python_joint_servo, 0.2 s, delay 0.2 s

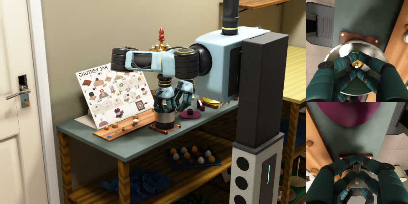R joints 43 53 -66 119 -108 66 58, 377 -88 75, 0 44 -90, -100 1 0, 0, tips 18 -7 131, 19 6 130, -19 10 131, -19 -10 131. L joints 87 17 -109 103 -98 72 99, 382 2 77, 0 0 -100, 98 19 0, 0, tips 19 8 130, 19 -6 129, -19 -7 130, -19 7 129. Torso joints 735. Base. Camera -919 1446 887, 64 -67 -36, -73 -69 -1
right.servo_j([0.744, 0.919, -1.160, 2.082, -1.888, 1.160, 1.021])
right.gripper.move(0.000)
right.move_thumb(0.018, -0.007, 0.131)
right.move_index(0.019, 0.006, 0.130)
right.move_middle(-0.019, 0.010, 0.131)
right.move_ring(-0.019, -0.010, 0.131)
left.servo_j([1.510, 0.293, -1.895, 1.792, -1.715, 1.249, 1.720])
left.gripper.move(0.000)
left.move_thumb(0.019, 0.008, 0.130)
left.move_index(0.019, -0.006, 0.129)
left.move_middle(-0.019, -0.007, 0.130)
left.move_ring(-0.019, 0.007, 0.129)
torso.move(0.735)
base.move(0.000, 0.000, 0.000)

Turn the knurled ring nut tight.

right.servo_j([0.744, 0.918, -1.160, 2.079, -1.887, 1.160, 1.019])
right.gripper.move(0.001)
right.move_thumb(0.018, -0.005, 0.129)
right.move_index(0.019, 0.003, 0.129)
right.move_middle(-0.019, 0.006, 0.129)
right.move_ring(-0.019, -0.006, 0.129)
left.servo_j([1.494, 0.285, -1.905, 1.776, -1.729, 1.236, 1.718])
left.gripper.move(0.005)
left.move_thumb(0.019, 0.011, 0.131)
left.move_index(0.019, -0.011, 0.131)
left.move_middle(-0.019, -0.011, 0.131)
left.move_ring(-0.019, 0.011, 0.131)
